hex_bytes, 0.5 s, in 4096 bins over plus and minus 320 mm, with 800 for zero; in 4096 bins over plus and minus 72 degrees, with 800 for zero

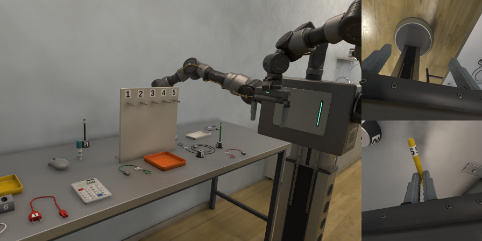R -175 431 1529, -7 97 -23, 96 1 -27, 8. L 338 199 947, 0 100 0, -68 0 73, 110. Base. Camera 503, 2 23 97, 100 -7 0

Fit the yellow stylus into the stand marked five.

85D8B873C7548544DCFFF800800800800800800000800800800
